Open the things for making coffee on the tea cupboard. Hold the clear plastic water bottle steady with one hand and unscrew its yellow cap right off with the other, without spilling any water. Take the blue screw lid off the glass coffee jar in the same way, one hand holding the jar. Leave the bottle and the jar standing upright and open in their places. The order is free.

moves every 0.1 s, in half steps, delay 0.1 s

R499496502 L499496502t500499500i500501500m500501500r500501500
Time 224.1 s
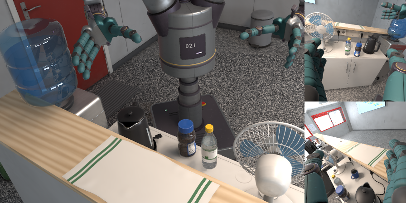C537 R448638514528508404408530476202t500381732i537616735m500616735r463616735e423529645 L612680574428510431431483570202t500620732i537383734m500383734r463383734e674563663

R501498503t500506500i500494500m500494500r500494500 L497498501t500494500i500506500m500506500r500506500
R503500503504500502500t500511500i500489500m500489500r500489500 L493502501t500488500i500512500m500512500r500512500
R510506502507498503500t500511500i500489500m500489500r500489500 L486506498500498500500t500489500i500512500m500512500r500512500
R516508503511498505500t500509499i500489499m500489499r500489499 L477512497499496497500t500490500i500511500m500511500r500511500
R525514502515498505500t500507499i500489499m500489499r500489499 L468518493499492497500t500493500i500511500m500511500r500511500
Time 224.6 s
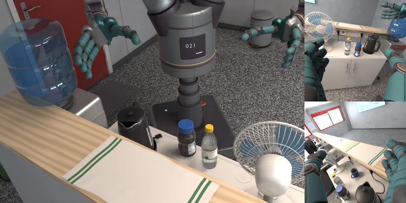C537 R450639514529512405408529476184t500392732i537605735m500605735r463605735e424528646 L611681574428509431430484570183t500608732i537396735m500396735r463396735e675565662

R531520503521498507500t500506500i500489500m500489500r500489500 L458524490499492497500t500494500i500511500m500511500r500511500
R538526504526498510500t500506500i500488500m500488500r500488500 L448530488500490496500t500494500i500511500m500511500r500511500
R545532502531498509500t500508500i500487500m500487500r500487500 L438536486500490496500t500493500i500511500m500511500r500511500
R551536503538500499500t500508500i500488500m500488500r500488500 L431542483502488496500t500492500i500511500m500511500r500511500
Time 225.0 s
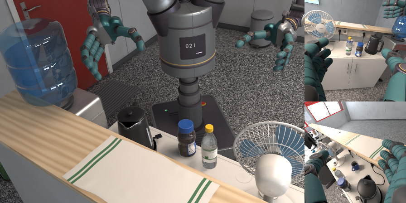C537 R456645514529527408407529479162t500399732i537590735m500590735r463590735e429524649 L602687571433510427426486566162t500600733i537410735m500410735r463410735e676572657

R557542504543506486500t500509499i500488500m500488500r500488500 L424548479502488496500t500491499i500511500m500511500r500511500
R558542502547518473500t500509499i500487500m500487500r500487500 L418550477502490495500t500491499i500512500m500512500r500512500
R559544500551530459500t500510500i500488500m500488500r500488500 L419552475501490494500t500491499i500512500m500512500r500512500
R559546500556542448500t500511500i500488500m500488500r500488500 L421550476502488495500t500490500i500512500m500512500r500512500
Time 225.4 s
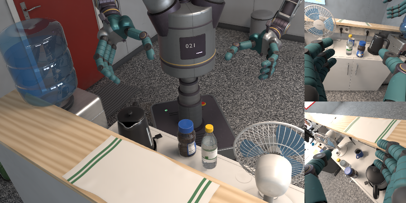C537 R468656514528550418411546498136t500410732i537574734m500574734r463574734e433522649 L586697566439511422421489560138t500590732i537424735m500424735r463424735e677586647

R560548503556552442500t500512500i500488500m500488500r500488500 L421552476502488495500t500489500i500512500m500512500r500512500
R554540502549552448500t500512500i500488500m500488500r500488500 L428544479502490496500t500489500i500510500m500510500r500510500
R542532503540544459500t500512500i500495500m500495500r500495500 L444536484502492496500t500489500i500505500m500505500r500505500
R531524503532536468500t500511500i500495500m500495500r500495500 L456528487502494496500t500489500i500503500m500503500r500503500
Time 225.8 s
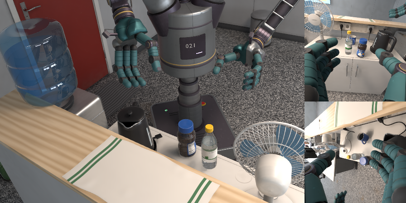C537 R480667513525568431444568547109t500423732i537560734m500560734r463560734e436523643 L571708560445512417416491554113t500578732i537437735m500437735r463437735e675603635

R528522501529534474500t500511500i500496500m500496500r500496500 L459524488502494496500t500489500
R528522501526532476500t500512500 L461522489t500499500
R524520500521532481500t500501500i500499500m500499500r500499500 L465522489503496499500t500492499i500506499m500506499r500506499
R519520502520530485500t500509499i500494499m500494499r500494499 L470520489501496498500t500497500i500501500m500501500r500501500
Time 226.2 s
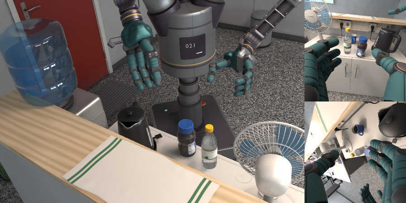C537 R486672514524576440473565571093t500435732i537557734m500557734r463557734e443523637 L563714557449513415414492551102t500570732i537439735m500439735r463439735e671612629

R520516500520530485500t500503500i500499500m500499500r500499500 L469516491501496498500t500495500
R520516500520530485500t500505500 L469518491501496498500t500497500
R526524501525538483500t500505500i500499500m500499500r500499500 L464524486502494496500
R535532500529550478500t500502500i500501500m500501500r500501500 L455530482502494496500i500499500m500499500r500499500
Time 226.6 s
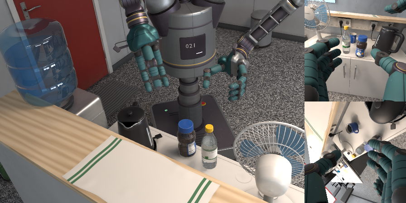C537 R490677514521582447499555584087t500440732i537555734m500555734r463555734e451523631 L557718554451514414413493548096t500565732i537440735m500440735r463440735e667620623

R538536497534558478500 L448534479501492498500e461566461
R540540498536562479500 L445538476499492497500e458572462
R542542499536568479500 L443540475500492496500e453574464
R541544501537572481500 L441540474502492496500
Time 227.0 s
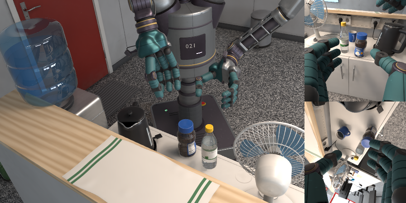C537 R498686513517590460544529585085t500441732i537555734m500555734r463555734e463527621 L546726549456514411410495544096t500564732i537440735m500439735r463439735e658635615

R541544501535576485500 L442540472502490496500
R540544498533578489500 L445540471502490496500
R538544497532580492500 L449538471500490496500
R534542498530582496500 L454536471502492496500
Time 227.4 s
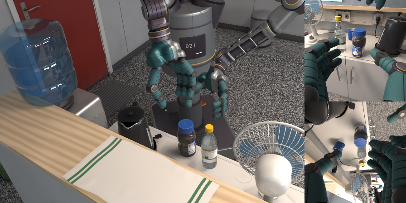C537 R506696513511597477586503552085t500441732i537555734m500555734r463555734e475535609 L535735543463515408407497537096t500564732i537439735m500439735r463439735e646648608

R531538499528586497500 L458534471502492496500e453550483
R529536500524588500500 L465530471501492498500e458542486
R524534500520586500500 L470528474501494498500e462534487
R522532501516580503500 L476522474e469524491
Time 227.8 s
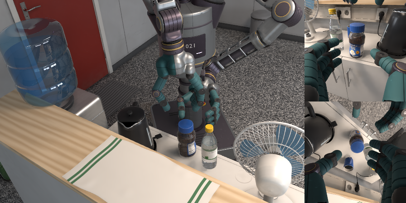C537 R512705513503600493599496490085t500441732i537555734m500555734r463555734e483545598 L527743536468515406405499532096t500564732i537439735m500439735r463439735e636658605

R514526502512568503500 L482518477501498498500
R513520501505556502500 L488514482
R508512501502540501500 L493510486
R505506504500524500500 L498504490
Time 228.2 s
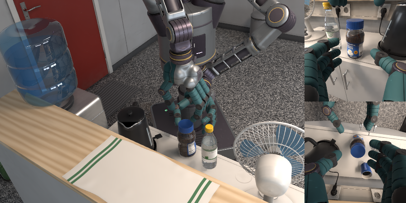C537 R515710512500600500584500445085t500441732i537555734m500555734r463555734e487551594 L523748531470515406405500530096t500564732i537439735m500439735r463439735e632661604

R503502503500512500500 L499500497
L500498500
hold
hold
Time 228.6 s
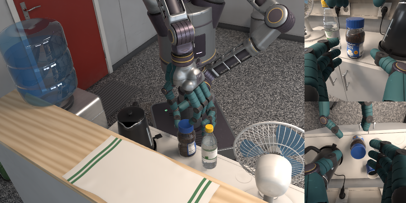C537 R516711513500600501579501438085t500441732i537555734m500555734r463555734e487552593 L523749530470515406405500531096t500564732i537439735m500439735r463439735e632661604

hold
R499496502
hold
R498494504 L500494504
R500492504
L501494503
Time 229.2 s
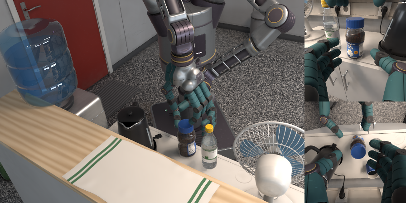C537 R516711513500600500579500439085t500441732i537555734m500555734r463555734e487551593 L523748530470516406405500531096t500564732i537439735m500439735r463439735e632661604

R501496503
hold
hold
L496496489
